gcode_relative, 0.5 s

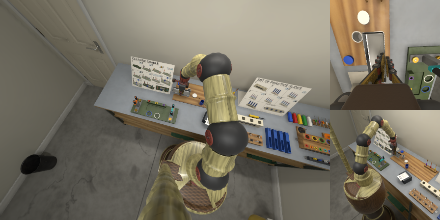R 602 238 118, 0 -1 -100, -100 -4 0, 2. Base. Camera 36 214 1016, 37 12 -92, 31 -95 0

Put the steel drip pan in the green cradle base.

G91 G1 X-92.1 Y98.6 Z5.1 A0.0 B0.0 C0.0 S0.4
